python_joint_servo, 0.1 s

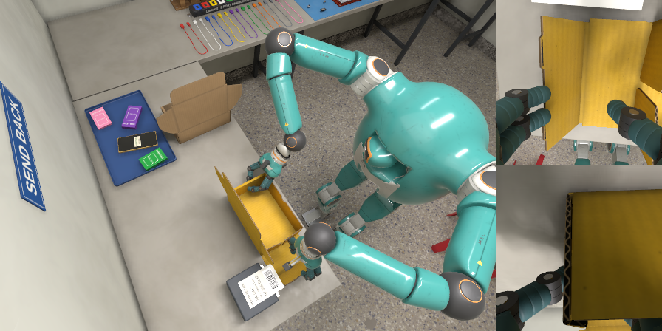R joints 119 66 -115 126 40 -59 16, 537 -177 36, 65 1 -76, -3 100 -1, 3, tips 0 -12 143, 12 9 145, -12 9 144. L joints 107 51 -78 87 -85 88 -30, 543 127 77, 1 4 -100, 1 -100 -4, 51, tips 0 34 146, 12 -33 146, -12 -34 146. Torso joints 434. Base. Camera 794 163 956, -28 -40 -88, -87 50 5
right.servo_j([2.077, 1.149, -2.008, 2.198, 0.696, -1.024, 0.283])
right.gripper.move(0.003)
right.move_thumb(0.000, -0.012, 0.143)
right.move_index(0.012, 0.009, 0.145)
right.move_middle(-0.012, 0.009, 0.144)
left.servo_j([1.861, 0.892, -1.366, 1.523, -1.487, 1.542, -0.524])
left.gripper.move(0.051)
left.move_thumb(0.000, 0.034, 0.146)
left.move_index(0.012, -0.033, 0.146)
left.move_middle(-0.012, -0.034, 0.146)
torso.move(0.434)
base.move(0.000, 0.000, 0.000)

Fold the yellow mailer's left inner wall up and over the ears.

right.servo_j([2.077, 1.145, -2.006, 2.196, 0.697, -1.019, 0.282])
right.gripper.move(0.000)
right.move_thumb(0.000, 0.009, 0.133)
right.move_index(0.012, -0.007, 0.137)
right.move_middle(-0.012, -0.005, 0.138)
left.servo_j([1.853, 0.888, -1.363, 1.525, -1.483, 1.525, -0.523])
left.gripper.move(0.036)
left.move_thumb(0.000, 0.035, 0.145)
left.move_index(0.012, -0.023, 0.145)
left.move_middle(-0.012, -0.024, 0.145)
